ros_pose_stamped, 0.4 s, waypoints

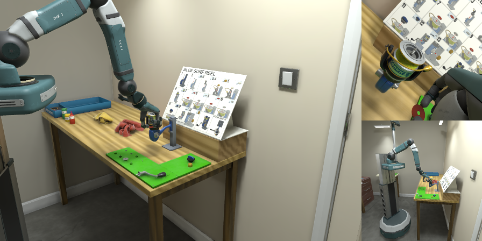R 511 238 965, 1 0 -100, 90 45 1, 10, tips 18 29 107, 18 63 108, 6 44 67. Base. Camera 419 -990 1391, 17 94 -30, 98 -18 0
pose: {position: {x: 0.5108, y: 0.2384, z: 0.9654}, orientation: {x: 0.527, y: 0.850, z: 0.002, w: 0.003}}
gripper: {position: 0.0102}
thumb: {thumb_x: 0.0179, thumb_y: 0.0286, thumb_z: 0.1069}
index: {index_x: 0.0176, index_y: 0.0634, index_z: 0.1081}
middle: {middle_x: 0.0063, middle_y: 0.0442, middle_z: 0.0671}
base: {forward: 0.0000, left: 0.0000, turn_left: 0.000}

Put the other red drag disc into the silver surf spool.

pose: {position: {x: 0.5324, y: 0.2986, z: 1.0257}, orientation: {x: 0.493, y: 0.870, z: 0.000, w: 0.001}}
gripper: {position: 0.0072}
thumb: {thumb_x: 0.0176, thumb_y: 0.0296, thumb_z: 0.1060}
index: {index_x: 0.0179, index_y: 0.0604, index_z: 0.1069}
middle: {middle_x: 0.0063, middle_y: 0.0436, middle_z: 0.0664}
